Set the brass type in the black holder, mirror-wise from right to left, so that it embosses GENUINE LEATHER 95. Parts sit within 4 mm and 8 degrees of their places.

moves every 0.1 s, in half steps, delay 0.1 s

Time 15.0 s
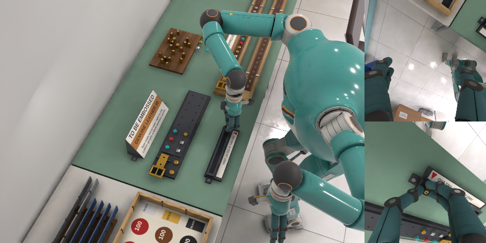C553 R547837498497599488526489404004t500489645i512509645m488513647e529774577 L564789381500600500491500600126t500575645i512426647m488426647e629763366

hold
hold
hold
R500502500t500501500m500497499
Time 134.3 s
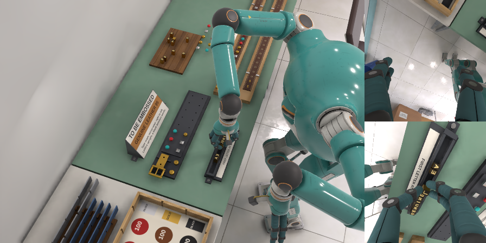C553 R538831473496600502401496489008t500487645i512510646m488514646e537743540 L564789381500600500491500600126t500575645i512426647m488426647e629763366

R496516501
R500512500
R500512500
R500514500
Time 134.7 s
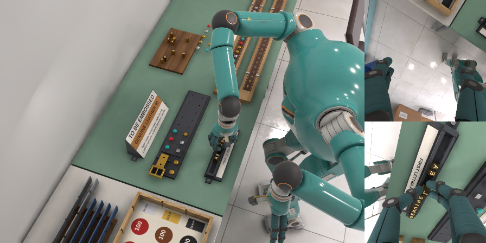C553 R537834473495600502401496491008t500487645i512510646m488514646e537745539 L564789381500600500491500600126t500575645i512426647m488426647e629763366

R500514500
R500512503
R500508503
R501502504
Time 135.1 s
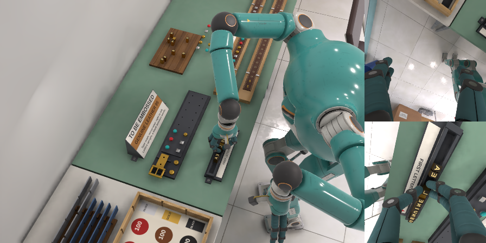C553 R537837473495600502401496491008t500487645i512510646m488514646e536746539 L564789381500600500491500600126t500575645i512426647m488426647e629763366

Rm500497499
hold
hold
Rt500501500m500498500
